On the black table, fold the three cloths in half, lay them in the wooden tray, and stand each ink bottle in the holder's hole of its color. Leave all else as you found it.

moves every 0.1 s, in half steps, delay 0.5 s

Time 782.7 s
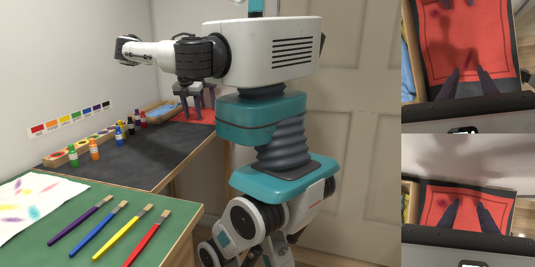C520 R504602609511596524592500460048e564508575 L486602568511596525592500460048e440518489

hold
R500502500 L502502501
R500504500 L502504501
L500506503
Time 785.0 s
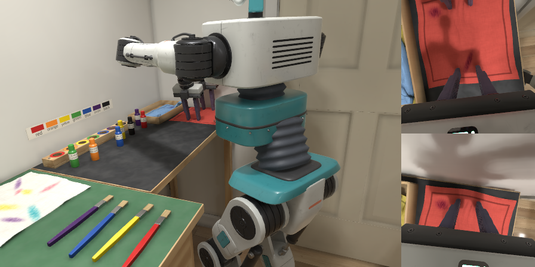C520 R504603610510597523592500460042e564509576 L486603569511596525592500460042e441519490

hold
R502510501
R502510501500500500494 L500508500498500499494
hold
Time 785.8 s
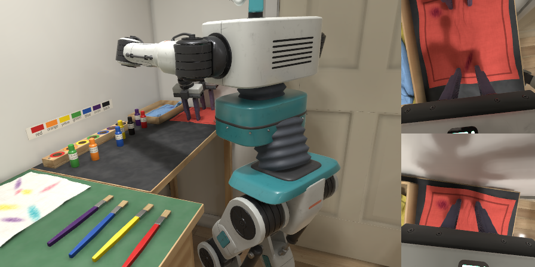C520 R504603610510597524592500460032e564509576 L486603569511596526592500460032e441519490

hold
R503508500
R503508500500500500494 L503508500497502500495
R502510501
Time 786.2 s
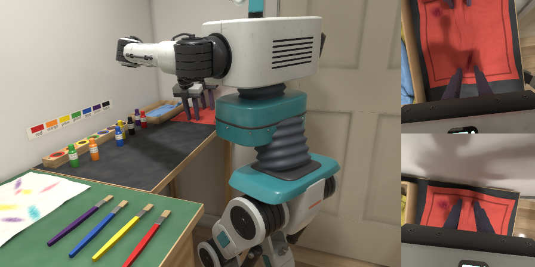C520 R504603610510597524592500460027e564509576 L485603569511596526592500460027e441519490

hold
hold
R502510501498500499495 L501510498498500499494
hold
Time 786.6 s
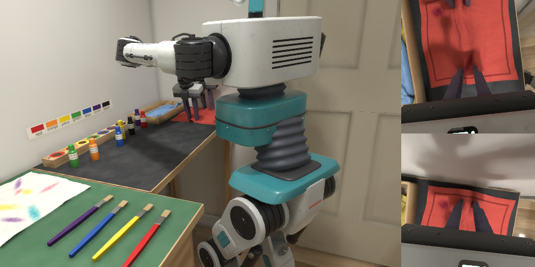C520 R504603610510597524592500460022e564509576 L486603569511596526592500460023e441519490

hold
L501508498
R503510500500500500494 L501508498500500500495
L501510498
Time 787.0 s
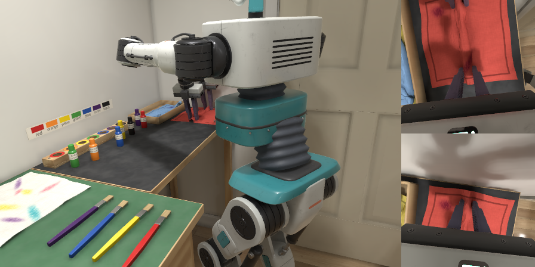C520 R504603610510597523592500460017e564509576 L486603569511596525592500460017e441519490

hold
L501510498498500499500
R503508500498500499495 L501508498498500499494
hold
R502510501 L501510498
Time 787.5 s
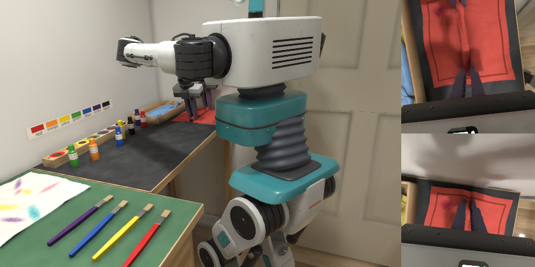C520 R504603610510597524592500460012e564509576 L486603569511596526592501460013e441519490

hold
L501510498498500499495
hold
R502508501
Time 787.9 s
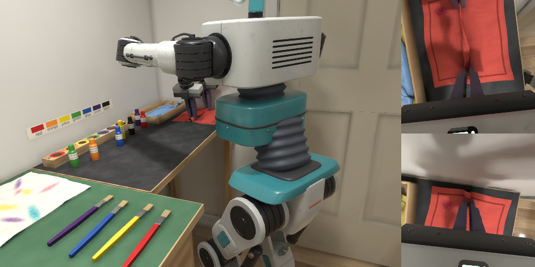C520 R504603610510597523592500460007e564509576 L486603569511596526592500460009e441519490

hold
L500508497
hold
R502510501 L500510497
L500510497499500502500
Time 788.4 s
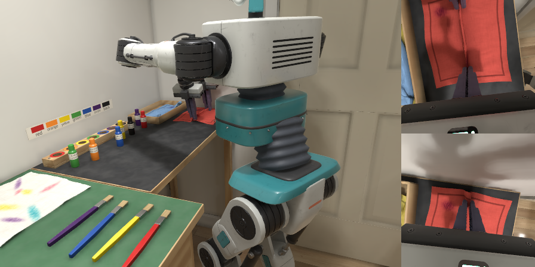C520 R504603610510597523592500460007e564509576 L486603569511596526592500460003e441519490

R502508501
hold
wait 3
R502510501
L500508497
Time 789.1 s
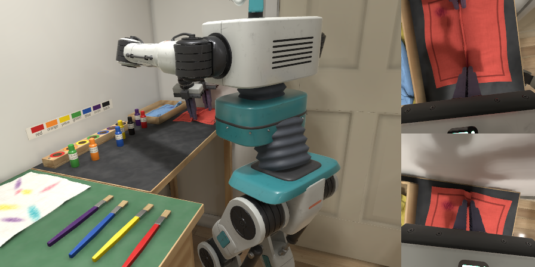C520 R504603610510597523592500460007e564509576 L486603569511596526592500460003e441519490

hold
R502508501 L500510497
hold
hold
hold
hold
R502510501
hold
hold
R502508501
hold
hold
L500508497
R502510501
L500510497
R502508501
hold
hold
hold
R502510501
L500508497
hold
R502508501 L500510497
hold
hold
hold
hold
R502510501
hold
hold
R502508501
hold
hold
hold
R502510501 L500508497
hold
R502508501 L500510497
hold
hold
R500506500 L500508497
R501504498 L500506497
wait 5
R500500500 L500502497
R500496500 L500496497
R500486500 L500486497
R500476500 L498476499
R499466502 L497466500
R496460502 L496460499
R496456502 L496458499e497474495
R497456500 L497456500e500472497
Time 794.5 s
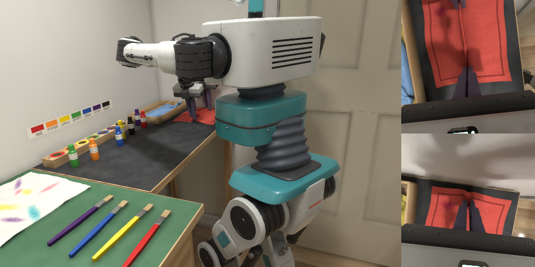C520 R504602610510597523592500460007e565508576 L486602569511596525592500460003e441519490

R500456500501502498500 L500456500e500478497
R499458502 L498458499e500480497
R496458502 L496458499e501478498
R496456502 L497456500498500499500e501478496
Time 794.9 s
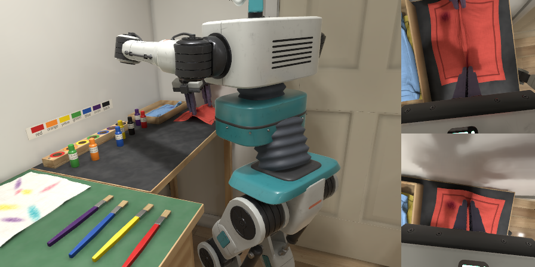C520 R504595610510597523592500460007e566504575 L485595569511596525592500460003e440514489

R497456500 L497456500
R497456500 L498458499
R497458500 L498458499
R497460500 L497458500
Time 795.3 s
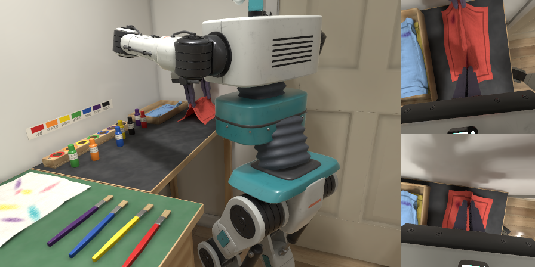C520 R503585610511597523591499460007e566500574 L485585569511596525592500460003e440509488

R497464500 L497464500
R500472500 L498472499
R500482500 L500482500
R499490502 L499488502
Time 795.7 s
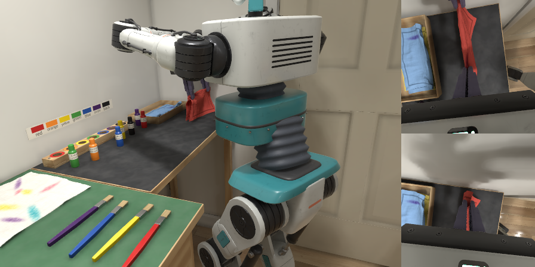C520 R503574610511597523591499460007e566496573 L484574569511596525592499460003e440505487

R499496502
hold
hold
hold
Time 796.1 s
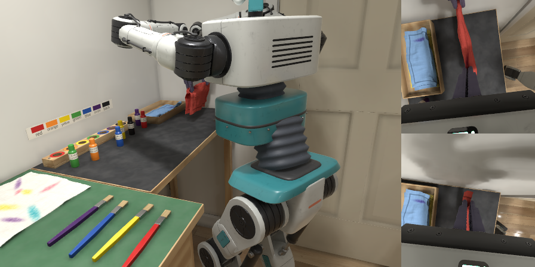C520 R502568610511597523592500460007e566493572 L484568569511596525592499460003e440502486

hold
hold
hold
hold
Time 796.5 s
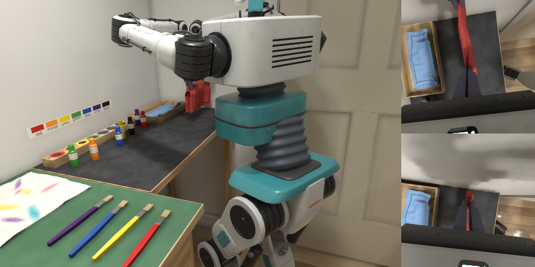C520 R502567610511597523591499460007e566493572 L484567569511596525592499460003e440502486

hold
hold
hold
hold
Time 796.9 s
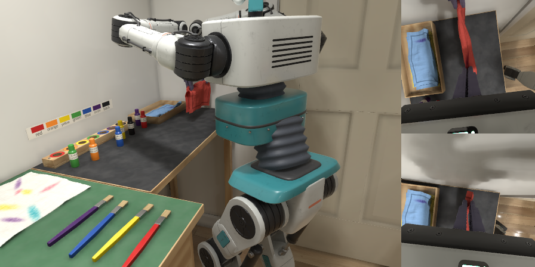C520 R502567610511597523591499460007e566493572 L484567569511596525592499460003e440502486

hold
hold
hold
hold
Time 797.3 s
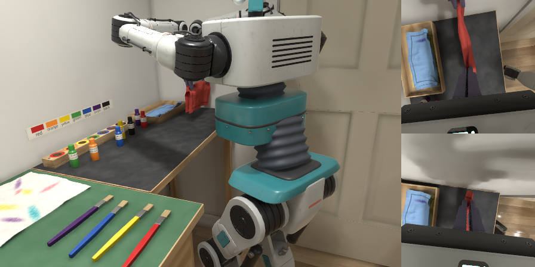C520 R502567610511597523591499460007e566493572 L484567569511596525592499460003e440502486

hold
R496498502502500501500 L494498501
R490494502 L490496502500502503500
R479490506502500504500 L481492505502502504500
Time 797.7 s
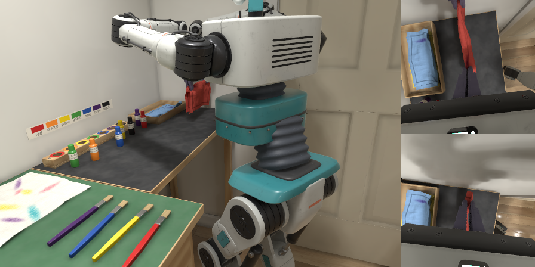C520 R502567610511597523591499460007e566493572 L484567569511596525592499460003e440502486

R468486510503500505500 L470486509503502505500
R454482511505500509500 L454482511505500509500e496484492
R444480514505500512500 L444480514505498512500e498480490
R440480516506498515500 L440480516507498514500
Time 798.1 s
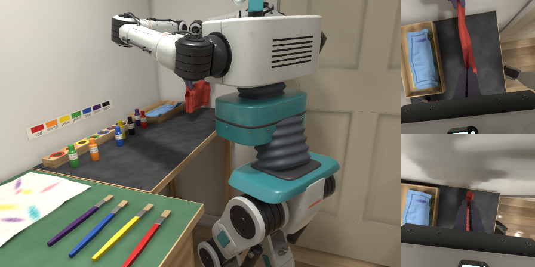C520 R501566610510597524591501460007e565493572 L482567569510596525591501459003e440502486

R438482519507498516500 L439482517507500516500
R438486519510500519500 L439486517508500519500
R438490519511500522500 L438490519509500520500
R439492517509500523500 L439492517509500523500
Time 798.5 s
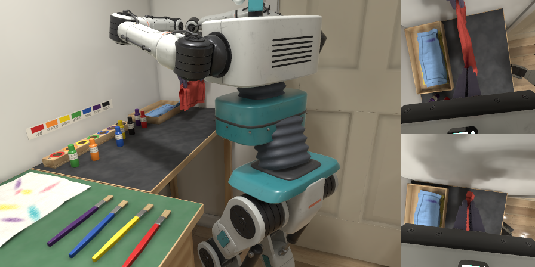C520 R492563612504596527591507460007e560494570 L474563572505596528591507460003e439499485

R442494517511500525500 L443494515511500525500
R445496517512500523500 L446496515511500525500e499486492
R449496515511500525500 L448496516511500525500
R450498516511500525500e503500503 L450496516511500525500
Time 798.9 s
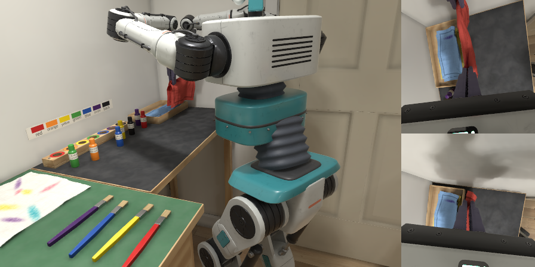C520 R477560617489594533589524461007e555495568 L459560576490593535589524461003e439498483

R451498519511500525500 L450498516511500525500
R449500518511500525500 L449502518509500523500
R451506519511500525500 L451506519511500522500
R451508522511500525500 L452508520512500523500
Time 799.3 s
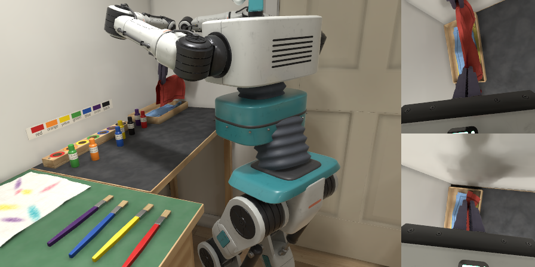C520 R466559620475588540584541463007e554497568 L448559579475588541583541463003e438495481

R452510520511500522500 L452510517511500525500
R452512520512500523500 L451514519511500525500
R452518520511500525500 L452518520511500525500e505510509
R453524519509498523500 L455522520509498523500
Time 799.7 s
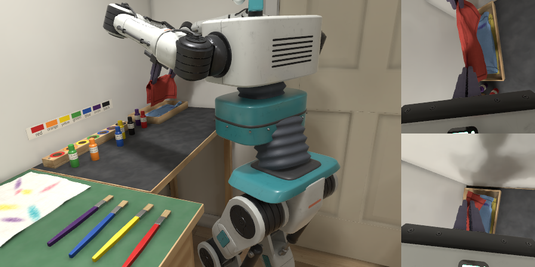C520 R455559624459579546575558467007e553499568 L437559583461579547575557467003e438496481

R458528520511500522500 L456526518509498520500
R466528516509500518500 L466530513509500518500
R474526510505500512500 L475528511507500514500
R486520507504500508500 L486520507504500508500
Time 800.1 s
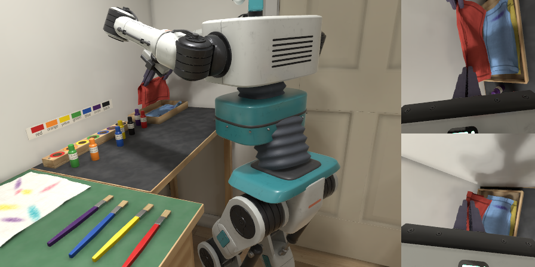C520 R443563628445565552562574473007e550504568 L425563588446565554561574473003e438498483

R492512504503500505500 L490512502502500504500
R496504502502500504495
hold
hold
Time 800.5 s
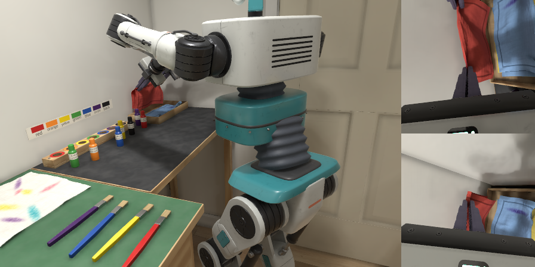C520 R437568631438556555553581477006e546512567 L419568591439555557553582477003e439504486

hold
L500500500
hold
hold
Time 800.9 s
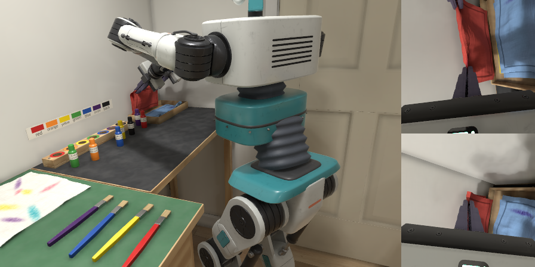C520 R436570632437553556551583478004e546514567 L418570591438554557551583477003e439505486

hold
hold
hold
hold
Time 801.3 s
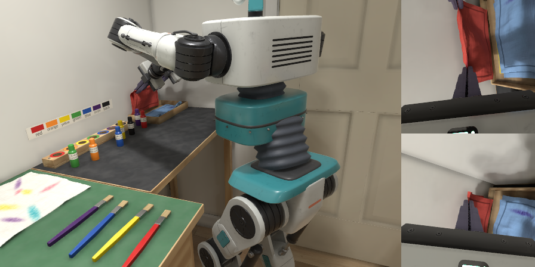C520 R436570632437553556551583478002e546514567 L418570591438554557551583477003e439505486

hold
hold
hold
hold
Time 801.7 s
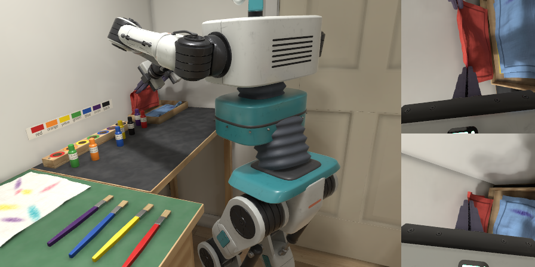C520 R436570632437553556551583478002e546514567 L418570591438554557551583477003e439505486

hold
R500504500498500499500 L500504500
R502508501 L503508500
R504514498500500497500 L504512498
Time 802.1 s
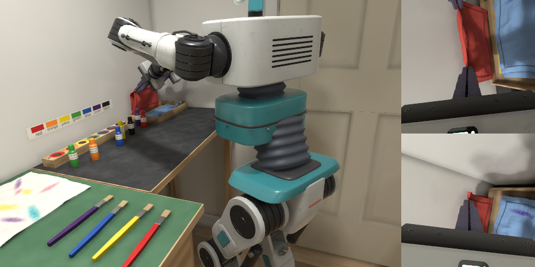C520 R436570632437553556551583478002e546514567 L418570591438554557551583477003e439505486

R508516496498500496500 L508516496498500499500
R516516493497500495500 L518518491498500496500
R525516489498500493500 L527516489498500493500
R531514487496500492500 L530514486496500492500
R533512486495500491500 L530512486495500491500e501490498
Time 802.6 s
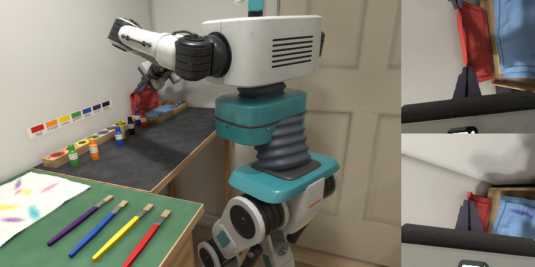C520 R436572632437555556552583477002e545514567 L418571591438554557551583477003e439506486

R530514486495500488500 L530514486495500488500
R530518486495500488500 L529518487495500488500
R527524486495500488500 L526524488495500491500
R525524489496500489500 L525524489495500491500
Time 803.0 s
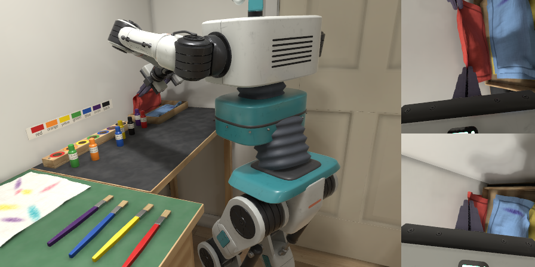C520 R440575630439558555555580476002e549512569 L422575589440557556554580476003e439506486

R523526491495500491500 L523526491495500491500
R523526491496500492500 L523528491496500492500
R522528489496500492500e511508506 L523528491496500492500
R523526491496500492500e511514509 L522526489496500492500
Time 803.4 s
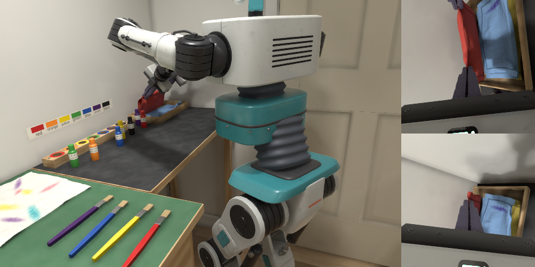C520 R447579626445565552562574473002e552510570 L429579586446565554561574473003e439506486

R523528491495500491500 L522526489496500492500
R525528489495500491500 L523526491496500492500
R523526488496500492500 L523526491496500492500
R522526489498500490500 L523526491496500492500
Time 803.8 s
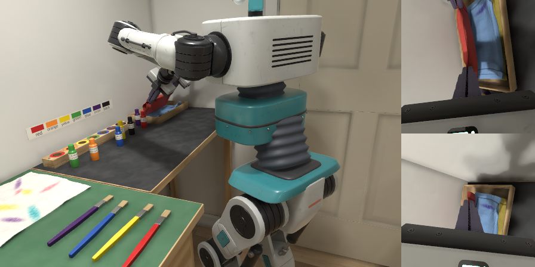C520 R452584624450570550567569471002e554511572 L435585584450570552566569471003e438508486

R519522492496500492500 L519522492496500492500
R516516493496500492500 L515516494496500492500e502500501
R512510495 L509510495
R505506497498500496500 L505506497500500497500
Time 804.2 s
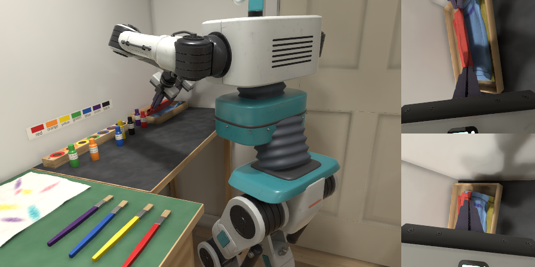C520 R457590622454575548571563469002e556512573 L440590581455574550570564469003e438511487

hold
hold
hold
R499500502500500500512 L499498502500500500511
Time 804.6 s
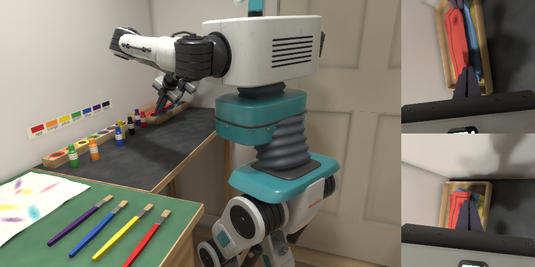C520 R461594621458578547574559468002e557513573 L443594580458577548573560468003e439512487

R496498502500500500516 L496498502500500500516
R496496502 L496496502
R497496500 L497496500
R501494498 L498494499
R504490495 L502492494
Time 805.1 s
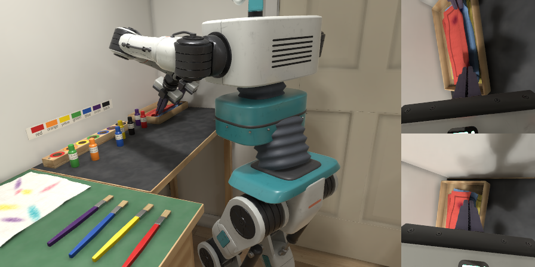C520 R461594621459579546575558468002e556513573 L443595580459577548574559468003e438512487

R508486494 L508486491
R512480489500502500504 L510480488500500500504
R513474485 L513474485
R512466482500500500506 L514468483500500500506
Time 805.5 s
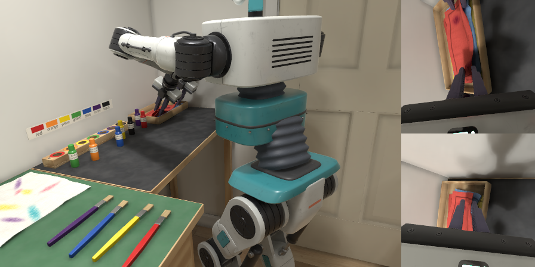C520 R460594621459579546575558468018e556513573 L443594580459577548574559468019e438511487

R512460482 L512460482
R511458483 L511458480
R508462484 L508462484e499470489
R506470487 L506470489
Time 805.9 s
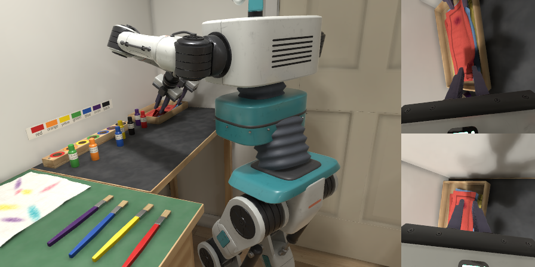C520 R463589618459578547574558467022e559509573 L445590577459577548574559468023e437508485

R502484494 L502484494
R501496498500500500503
hold
hold
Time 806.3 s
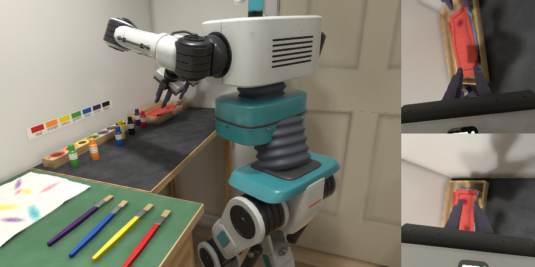C520 R465581614459578547574558467028e563502574 L447581573459577548574559468029e436503482

hold
hold
hold
R500500500498500499500 L501498498500498500500
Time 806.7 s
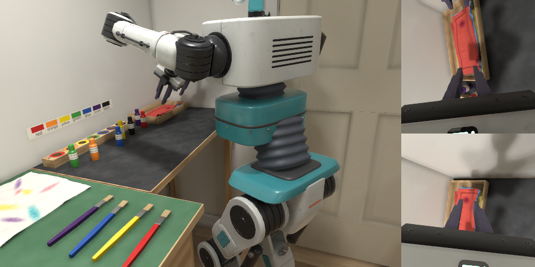C520 R465578614459578547574558468028e564501574 L447579573459577548574559468029e436501481

R503498500498500499504 L500496497500494497500
R505494497498500496500 L498492493502488494500
R508490496496500492500 L496490489506480492503
R512486495495500491500 L496488486508474491500
R517486496495498488504 L494488485509470489500
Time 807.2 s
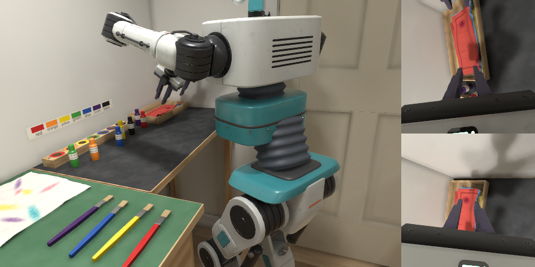C520 R466578614459579546575558467031e564501574 L447579573459577548574559468029e436501482

R519486495493500486500 L493488484510468488500
R516484493493500486500 L491490482509466486500
R516484493495500488500 L491494482509466486500
R518486494495500488504 L493494484509468486500e500498500
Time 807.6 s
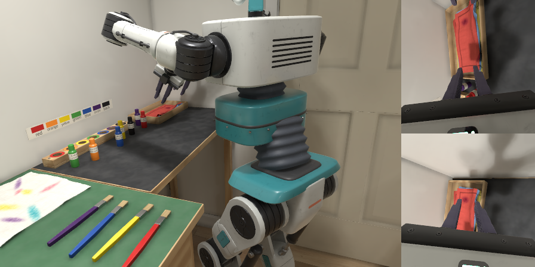C520 R467577613462581545577554466035e564500573 L447577571457578546580556479029e436501481

R518486494492500488500 L493496484510468488503e498494496
R516486493492500488500 L491496482510466488500
R518488494495500488500 L491498482509468486500
R518490494495500488504 L488500483509468486504
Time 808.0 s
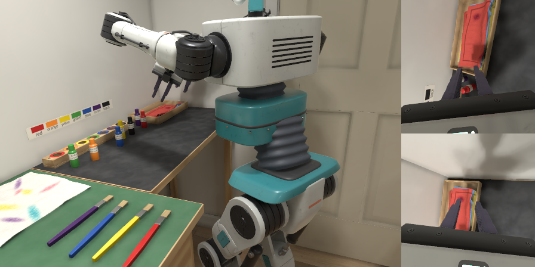C520 R471573612470586541582545464039e563498572 L445575567454579540587549503032e435501481

R518488494493500489500 L488502483509468486500
R518488494492498488500 L488504483509466486500
R518488494493498486500 L490504484510466488500
R519490492495500488505 L488508483509468489500
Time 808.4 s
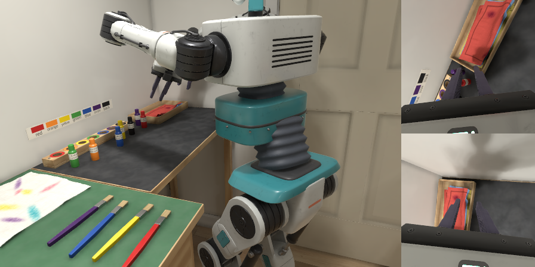C520 R475570610479591536586534462043e562496572 L443574563453581534587538531034e434501480

R518490494493500489500 L488512483507468488500
R519490495493500489500 L488512483509468486504e492504491
R519492495493500489500 L488514483510468488500
R518490494493500489504 L487516481510468488500
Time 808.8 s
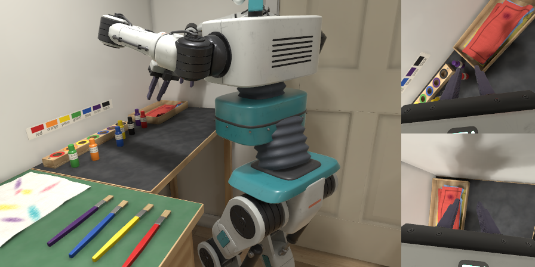C520 R479568609487594530589524462047e560496571 L441574559453584528579526555036e433503478

R519490492495500488500 L487520481509466486500
R518492494495500488500 L486520483509468486500
R515494494495500491500 L489518485509474489500
R512496495495500493504 L492516488506478492500
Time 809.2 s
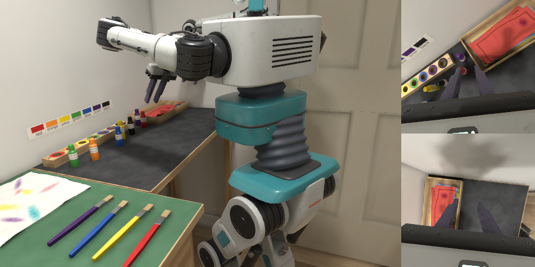C520 R483566608494596526590516461052e559495570 L439577556455586523567516572036e431505477

R510496498 L495510493504486495503
R506498499498500499500 L495506496503492497500
hold
hold
